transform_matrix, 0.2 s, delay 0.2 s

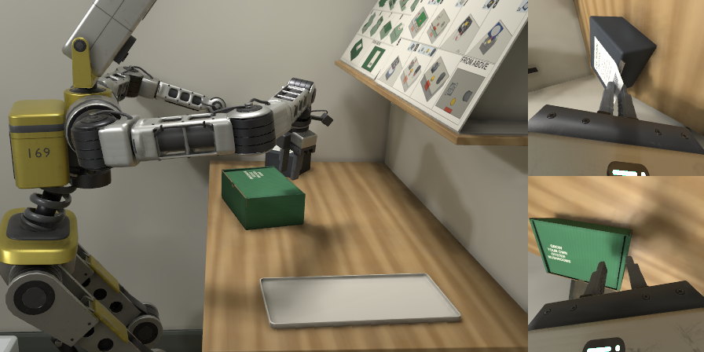R 505 -72 926, 0 22 -98, 35 -92 -21, 35. L 612 407 865, 80 -26 -55, -40 46 -79, 9. Base. Camera 8 -1334 1356, 31 90 -31, 95 -31 3
right matrix: 0.938 0.346 0.000 0.505 0.337 -0.915 0.220 -0.072 0.077 -0.207 -0.975 0.926; gripper: 0.035
left matrix: -0.454 -0.401 0.796 0.612 -0.851 0.458 -0.255 0.407 -0.262 -0.793 -0.549 0.865; gripper: 0.009
base: 0.000 0.000 0.000

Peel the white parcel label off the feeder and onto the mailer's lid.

right matrix: 0.938 0.346 0.000 0.505 0.337 -0.915 0.220 -0.072 0.076 -0.206 -0.975 0.926
left matrix: -0.455 -0.403 0.794 0.611 -0.849 0.465 -0.251 0.406 -0.268 -0.788 -0.554 0.863; gripper: 0.004
